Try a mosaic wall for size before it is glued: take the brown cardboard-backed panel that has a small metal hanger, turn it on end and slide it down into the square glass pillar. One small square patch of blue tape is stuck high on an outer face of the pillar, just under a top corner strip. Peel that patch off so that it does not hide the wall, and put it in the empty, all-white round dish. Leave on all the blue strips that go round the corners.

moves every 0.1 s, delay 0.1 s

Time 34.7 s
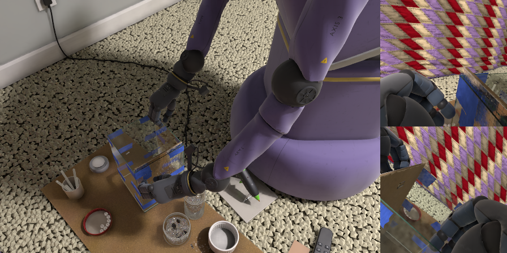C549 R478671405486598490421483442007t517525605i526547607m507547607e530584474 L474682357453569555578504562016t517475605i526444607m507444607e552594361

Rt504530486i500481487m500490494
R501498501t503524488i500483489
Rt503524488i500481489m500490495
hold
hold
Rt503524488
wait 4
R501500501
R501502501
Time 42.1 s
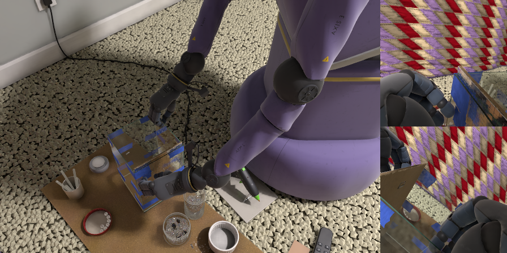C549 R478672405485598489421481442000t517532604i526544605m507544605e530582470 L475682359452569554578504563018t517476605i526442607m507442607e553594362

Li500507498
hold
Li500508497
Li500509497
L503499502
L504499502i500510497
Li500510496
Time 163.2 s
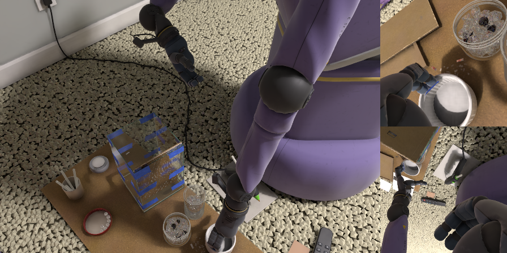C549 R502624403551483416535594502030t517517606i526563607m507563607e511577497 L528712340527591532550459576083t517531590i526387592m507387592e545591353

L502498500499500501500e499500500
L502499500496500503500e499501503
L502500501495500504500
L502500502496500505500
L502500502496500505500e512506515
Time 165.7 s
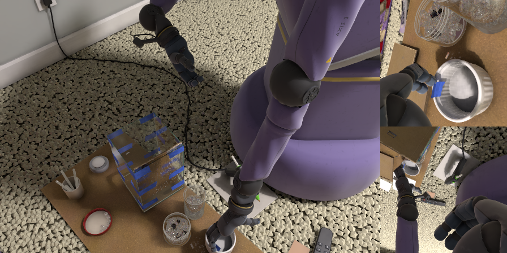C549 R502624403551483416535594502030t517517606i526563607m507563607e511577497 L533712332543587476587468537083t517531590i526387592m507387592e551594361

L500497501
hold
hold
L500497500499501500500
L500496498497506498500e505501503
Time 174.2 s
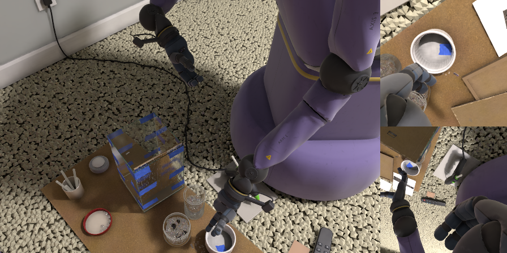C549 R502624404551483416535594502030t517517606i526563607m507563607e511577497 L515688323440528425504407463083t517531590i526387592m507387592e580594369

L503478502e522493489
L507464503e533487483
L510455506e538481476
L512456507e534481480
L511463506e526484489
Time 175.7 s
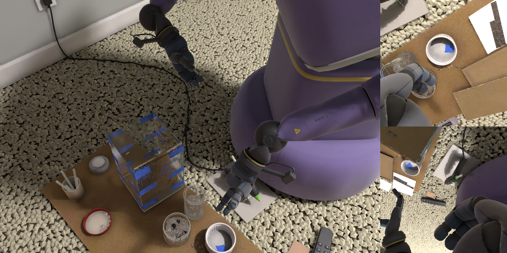C549 R502624403551483416535594502030t517517606i526563607m507563607e511577497 L521663327441528424504407463083t517531590i526387592m507387592e604583357

L500498500
hold
hold
hold
hold
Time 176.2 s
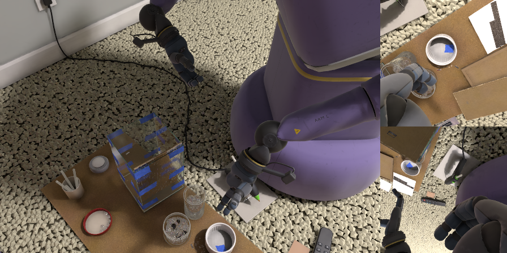C549 R502624403551483416535594502030t517517606i526563607m507563607e511577497 L521663327441528424504407463083t517531590i526387592m507387592e604583357

hold
hold
hold
hold
hold
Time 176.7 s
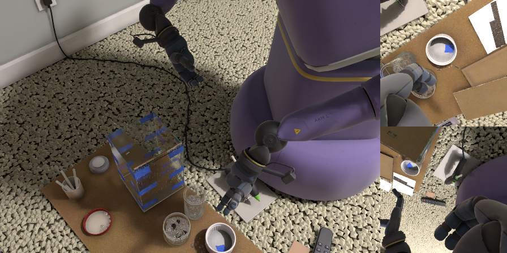C549 R502624403551483416535594502030t517517606i526563607m507563607e511577497 L521663327441528424504407463083t517531590i526387592m507387592e604583357

done
